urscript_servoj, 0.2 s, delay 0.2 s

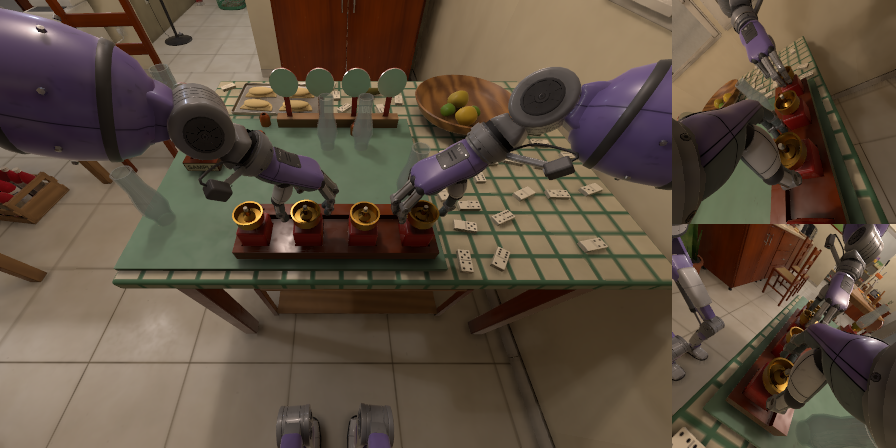R joints 116 59 -96 104 119 -60 -63, 450 -162 120, -1 1 -100, -11 99 1, 65, tips 15 6 125, 24 87 126, 6 87 125, -10 40 66. L joints 140 42 -127 115 101 -26 -11, 454 56 119, 0 1 -100, -29 96 1, 65, tips 15 -7 124, 24 -87 126, 6 -87 125, -10 -40 66. Torso joints 379. Base. Head 0 56. Camera 173 0 486, 57 0 -82, 0 -100 0
servoj([2.0195, 1.0377, -1.6836, 1.8169, 2.0743, -1.0476, -1.1008]) # right
rq_move(81) # right
set_thumb([0.015, 0.006, 0.125]) # right
set_index([0.024, 0.087, 0.126]) # right
set_middle([0.006, 0.087, 0.125]) # right
set_ring([-0.010, 0.040, 0.066]) # right
servoj([2.4373, 0.7379, -2.2237, 2.0156, 1.7545, -0.4546, -0.1872]) # left
rq_move(83) # left
set_thumb([0.015, -0.007, 0.124]) # left
set_index([0.024, -0.087, 0.126]) # left
set_middle([0.006, -0.087, 0.125]) # left
set_ring([-0.010, -0.040, 0.066]) # left
set_torso([0.379])
set_base([0.000, 0.000, 0.0000])
set_head([-0.0011, 0.9700])

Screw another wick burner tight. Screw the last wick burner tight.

servoj([2.0018, 0.8958, -1.6315, 1.6461, 2.1568, -1.3515, -1.5046]) # right
set_thumb([0.015, 0.007, 0.125]) # right
servoj([2.4110, 0.7664, -2.1616, 2.1888, 1.0012, -0.6515, 0.9013]) # left
set_thumb([0.015, -0.006, 0.124]) # left
set_index([0.023, -0.087, 0.126]) # left
set_middle([0.007, -0.087, 0.126]) # left
set_ring([-0.010, -0.040, 0.065]) # left
set_torso([0.376])
set_head([-0.0018, 0.9679])
